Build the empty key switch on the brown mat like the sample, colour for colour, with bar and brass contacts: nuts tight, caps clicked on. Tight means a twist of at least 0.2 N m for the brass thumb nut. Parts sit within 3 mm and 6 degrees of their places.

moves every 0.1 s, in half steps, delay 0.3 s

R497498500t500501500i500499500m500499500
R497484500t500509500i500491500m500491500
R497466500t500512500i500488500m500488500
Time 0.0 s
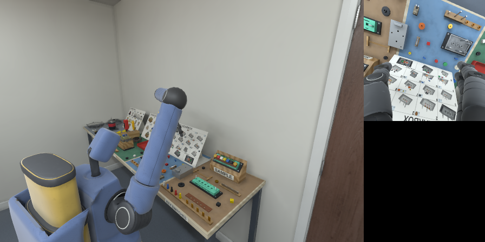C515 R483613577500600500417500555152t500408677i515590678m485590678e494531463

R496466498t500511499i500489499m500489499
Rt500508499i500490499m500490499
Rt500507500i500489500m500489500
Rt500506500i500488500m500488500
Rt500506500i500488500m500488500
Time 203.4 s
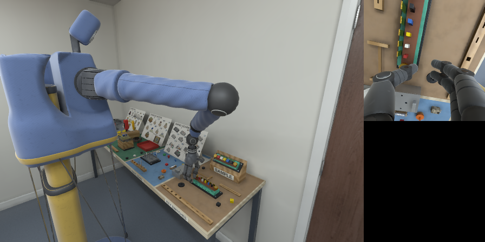C515 R519663501500600500436500423030t500473677i515526678m485526678e537522409

R497496524
R496496530t500496501
R503498531
R512498529t500491502
R522496523t500488503
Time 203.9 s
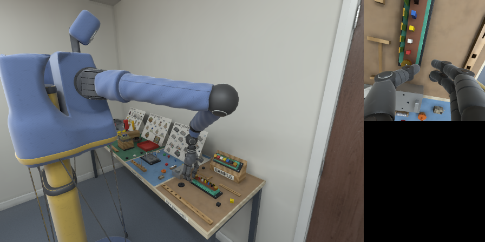C515 R518665505500600500436500423024t500478675i515526678m485526678e538524413

R530496514t500485504
R539496503t500482505
R542500490t500479506e497492487
R535504483t500485504e497490484
R521496487
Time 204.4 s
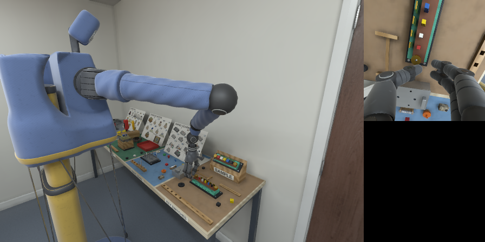C515 R520664511499600500437500423021t500482673i515526678m485526678e540524419

R484476490t500505499
R450468488t500510498
R451484471
R469508455t500506499
R485518468
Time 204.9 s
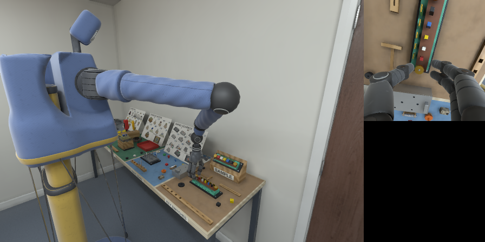C515 R525663507500600500436500423038t500465678i515526678m485526678e539522416

R492518494
R496510514
R498500523
R495496525
R495496528t500495501
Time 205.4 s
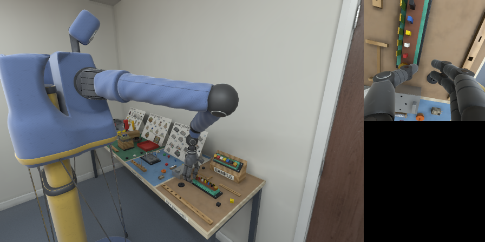C515 R519665502500600500436500423030t500473677i515526678m485526678e537523410

R502496530t500492502
R512498529t500491502e508496522
R522496523t500488503
R530496517t500484504
R539498503t500481505
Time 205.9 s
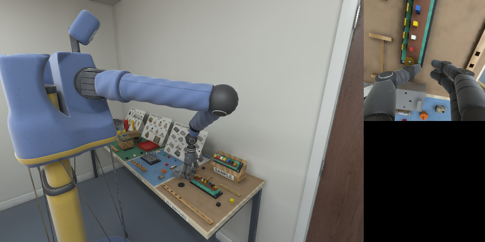C515 R518665508500600500436499423021t500482674i515526678m485526678e539524416

R543500489t500479506
R533502483t500487503
R518492487t500498501
R482476492t500507499
R451468489t500510498
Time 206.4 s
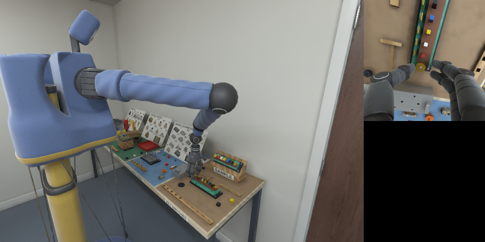C515 R526665509500600500436500423038t500464678i515526678m485526678e540523418

R453484472
R469508455t500505499e486502462
R484520466
R493518495t500501500
R496510514
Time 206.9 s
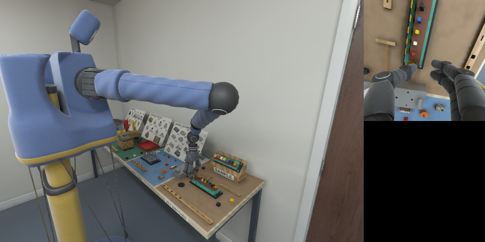C515 R520662504500600500436500423031t500472677i515526678m485526678e538522412

R497500521
R497496524
R495496528t500495501
R502496530t500493502
R512496529t500491502
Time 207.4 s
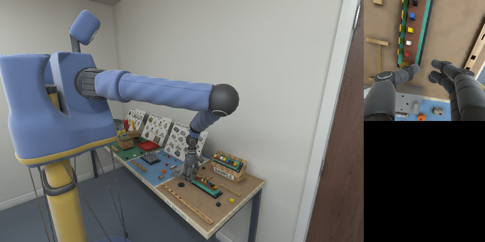C515 R519665504500600500436500423025t500478675i515526678m485526678e538523412

R522496523t500488503
R530496517t500484504
R539496506t500480506
R546498495t500476507
R548502482t500475507
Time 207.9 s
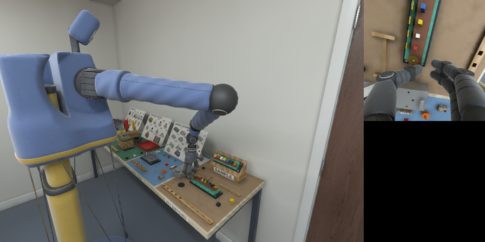C515 R519665510499600500436499423018t500485672i515526678m485526678e540524419

R529498488t500487503e498492491
R502476524t500504499e508486525
R477462559t500511498
R467476575t500512498
R470500570
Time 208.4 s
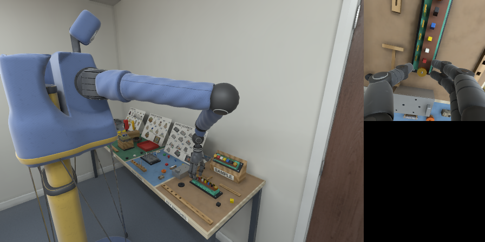C515 R529665509499600500436500423043t500460679i515526678m485526678e540523417

R483520541
R495526510
R501516486
R506502476
R512496487
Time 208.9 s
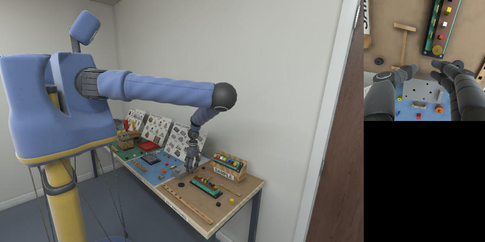C515 R523664525500600499436500423030t500473677i515526678m485526678e543524433

R518496503
R525498510e502494506
R526498509
R513500512i500497500
R498500513i500496500
